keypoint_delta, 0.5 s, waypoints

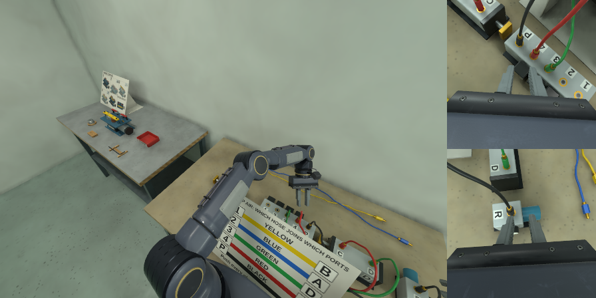R 696 685 96, -52 74 44, 63 -3 78, 25. L 347 684 392, 3 79 -62, -100 -1 -5, 26. Base. Camera 796, 0 68 74, 100 0 0

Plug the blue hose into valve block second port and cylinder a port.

R483475568551545457552540468 L471476544497536560509539576 B500500500
